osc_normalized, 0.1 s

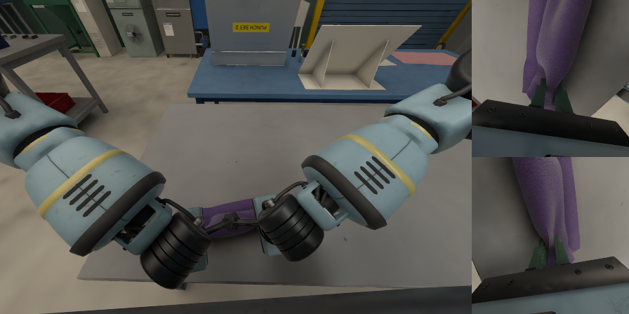R 370 -77 29, 38 5 -92, 91 14 38, 16. L 352 82 27, 39 5 -92, -91 -12 -39, 18. Base. Head -3 48. Camera 204 -4 476, 67 -3 -74, -5 -100 0

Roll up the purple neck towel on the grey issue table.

[0.005, 0.000, 0.018, -0.002, 0.033, 0.001, 0.89, 0.005, 0.000, 0.019, 0.006, 0.032, -0.002, 0.84, 0.000, 0.000, 0.000, 0.000, 0.000]
